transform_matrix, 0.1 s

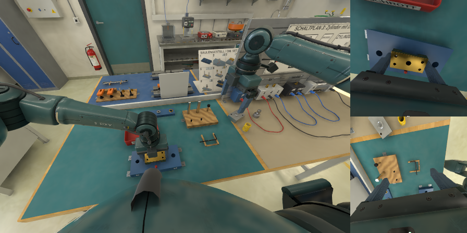R 443 -305 233, 1 1 -100, -100 -8 -1, 110. L 354 30 46, 0 0 -100, 0 -100 0, 86. Base. Head -10 45. Camera 109 -14 520, 70 -12 -71, -17 -99 0
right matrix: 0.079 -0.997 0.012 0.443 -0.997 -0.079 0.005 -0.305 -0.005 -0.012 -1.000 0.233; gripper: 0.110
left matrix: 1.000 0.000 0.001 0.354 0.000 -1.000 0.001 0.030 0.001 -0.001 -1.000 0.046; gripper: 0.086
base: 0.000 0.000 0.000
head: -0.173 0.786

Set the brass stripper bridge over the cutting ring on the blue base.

right matrix: 0.079 -0.997 0.012 0.443 -0.997 -0.079 0.005 -0.305 -0.004 -0.012 -1.000 0.233
left matrix: 1.000 0.000 -0.001 0.354 0.000 -1.000 -0.008 0.030 -0.001 0.008 -1.000 0.045; gripper: 0.096
